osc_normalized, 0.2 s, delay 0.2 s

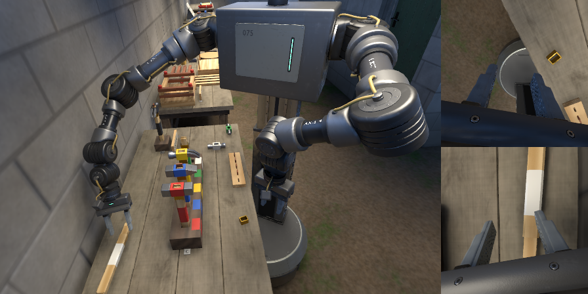R 615 -350 90, 32 32 -89, 65 -76 -4, 54. L 378 124 198, 0 0 -100, -21 -98 0, 46. Base. Camera 891 236 818, -70 -39 -59, -46 89 -5

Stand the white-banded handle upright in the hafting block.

[0.044, -0.026, -0.065, 0.003, -0.035, -0.138, 0.02, -0.066, -0.176, -0.236, -0.002, -0.007, -0.219, 0.16, 0.000, 0.000, 0.000]
